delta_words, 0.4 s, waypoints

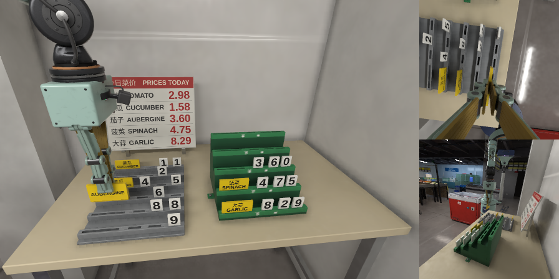R -244 301 405, 0 100 0, 12 0 -99, 5. Base. Camera 456, 1 41 91, 100 -1 0

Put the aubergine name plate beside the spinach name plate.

R right 134 up 17 away 67 tipaway 0 close 5 B500500500
